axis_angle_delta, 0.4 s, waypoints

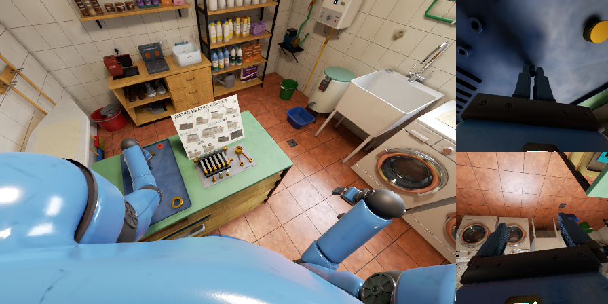R 389 -410 1106, 37 -23 -90, 53 85 1, 94. L 424 581 906, 0 0 -100, 94 -33 0, 12. Base. Camera 100 16 1718, 55 13 -82, 23 -97 0

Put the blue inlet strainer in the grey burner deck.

right position: 0.0 0.0 0.0
left position: 0.7 -2.5 6.2; rotation: 0.03 -0.03 -1.00 3.0; gripper: 0.0
base: 0.0 0.0 0.0
